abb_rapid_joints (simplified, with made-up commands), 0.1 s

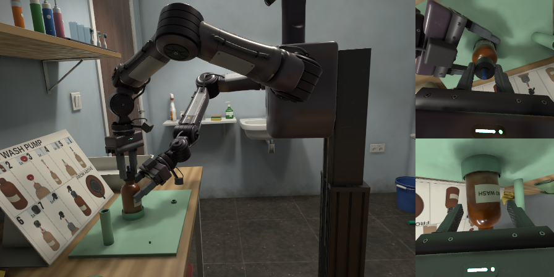R joints 89 4 -125 87 2 -30 109, 554 200 87, 59 66 -47, -75 66 0, 80. L joints 115 30 -126 85 -69 24 125, 557 203 152, 0 0 -100, 31 95 0, 35. Torso joints 759. Base. Camera 165 951 415, 18 -96 -21, -98 -18 -5
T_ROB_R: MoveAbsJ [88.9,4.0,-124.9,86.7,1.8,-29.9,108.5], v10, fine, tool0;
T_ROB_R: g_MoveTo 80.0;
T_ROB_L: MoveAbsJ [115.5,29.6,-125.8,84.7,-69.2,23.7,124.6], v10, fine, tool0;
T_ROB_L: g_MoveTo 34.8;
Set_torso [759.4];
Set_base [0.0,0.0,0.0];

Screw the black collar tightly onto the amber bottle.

T_ROB_R: MoveAbsJ [88.2,3.4,-124.8,85.1,1.8,-29.4,108.4], v80, fine, tool0;
T_ROB_L: MoveAbsJ [115.0,29.5,-125.8,84.6,-68.9,23.4,124.7], v30, fine, tool0;
T_ROB_L: g_MoveTo 28.8;
Set_base [0.0,-0.1,0.0];
